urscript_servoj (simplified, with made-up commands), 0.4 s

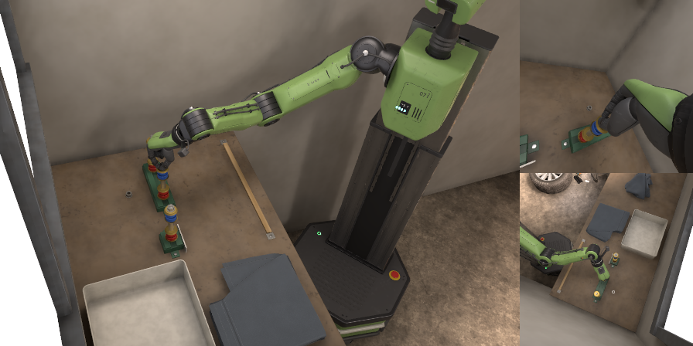R joints 34 39 76 -97 60, 548 -544 978, 1 0 -100, 19 -98 0, 0, tips 20 40 122, 17 56 125, 7 44 69, -10 42 62. Torso joints 741. Base. Camera 1356 152 2109, -62 -29 -73, -53 84 11
servoj([0.6020, 0.6820, 1.3308, -1.6846, 1.0539])
rq_move(255)
set_thumb([0.020, 0.040, 0.122])
set_index([0.017, 0.056, 0.125])
set_middle([0.007, 0.044, 0.069])
set_ring([-0.010, 0.042, 0.062])
set_torso([0.741])
set_base([0.000, 0.000, 0.0000])

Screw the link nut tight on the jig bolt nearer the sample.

servoj([0.6018, 0.6823, 1.3258, -1.6945, 1.0518])
rq_move(225)
set_thumb([0.016, 0.028, 0.124])
set_index([0.015, 0.065, 0.126])
set_base([-0.001, 0.000, -0.0038])
